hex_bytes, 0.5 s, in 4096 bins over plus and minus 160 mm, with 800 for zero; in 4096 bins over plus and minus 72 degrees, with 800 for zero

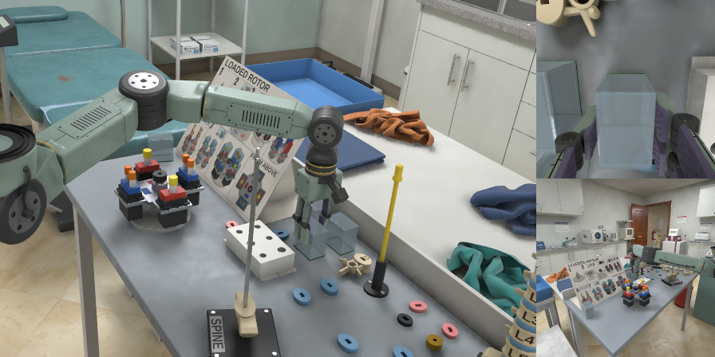R 156 734 1126, 0 100 0, -85 0 -53, 40. Base. Camera 788, 4 48 88, 100 -8 0

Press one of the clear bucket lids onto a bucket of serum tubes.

73D8764D8800800800C22800800800
